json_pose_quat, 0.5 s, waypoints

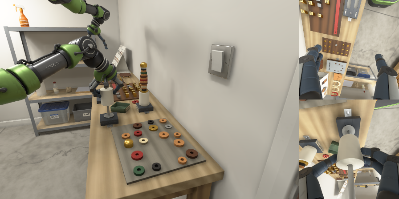R 492 126 134, 4 41 -91, -100 8 -1, 47, tips 0 -32 135, 12 33 136, -12 32 136. L 533 707 297, 0 0 -100, -100 0 0, 126, tips 0 75 145, 12 -74 147, -12 -74 147. Base. Camera 385 -601 383, 37 86 -36, 92 -40 0
{"right": {"position": [0.492, 0.126, 0.134], "rotation": [0.155, -0.662, 0.720, 0.140], "gripper": 0.047, "thumb": [0.000, -0.032, 0.135], "index": [0.012, 0.033, 0.136], "middle": [-0.012, 0.032, 0.136]}, "left": {"position": [0.533, 0.707, 0.297], "rotation": [0.002, 0.707, -0.707, 0.000], "gripper": 0.126, "thumb": [0.000, 0.075, 0.145], "index": [0.012, -0.074, 0.147], "middle": [-0.012, -0.074, 0.147]}, "base": [0.000, 0.000, 0.000]}

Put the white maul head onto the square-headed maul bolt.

{"right": {"position": [0.492, 0.125, 0.077], "rotation": [0.157, -0.662, 0.720, 0.139], "gripper": 0.033, "thumb": [0.000, -0.022, 0.132], "index": [0.012, 0.024, 0.134], "middle": [-0.012, 0.025, 0.133]}}
